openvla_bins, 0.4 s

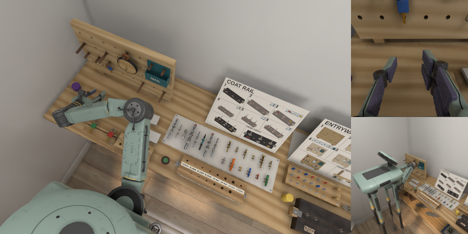R -411 -124 1097, 32 -51 80, 91 41 -10, 44. Base. Camera 1100, 7 -40 -92

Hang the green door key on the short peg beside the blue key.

121 160 126 76 106 133 94 128 128 128
